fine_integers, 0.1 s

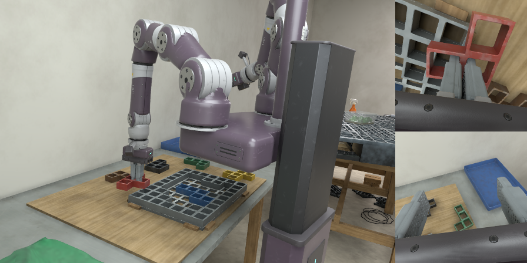R 373 -333 421, 90 -17 -39, -11 -98 17, 94. L 399 109 84, 0 0 -100, 93 37 0, 8. Base. Camera -408 768 496, 62 -75 -21, -76 -65 8
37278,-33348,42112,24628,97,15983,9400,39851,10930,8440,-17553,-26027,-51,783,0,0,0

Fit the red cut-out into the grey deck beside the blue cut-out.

37265,-33332,42112,24612,113,16003,9400,38256,7200,8473,-20983,-23430,70,0,1,-5,0
